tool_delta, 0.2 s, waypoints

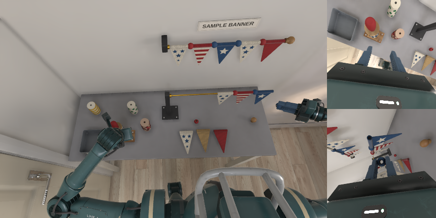R 513 779 365, -83 31 46, 25 95 -20, 23. L -221 747 225, -7 94 35, 98 0 21, 52. Base. Camera 990, -5 91 42, 100 5 0

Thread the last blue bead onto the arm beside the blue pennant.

R530490494513499513477 L500500500 B500500500
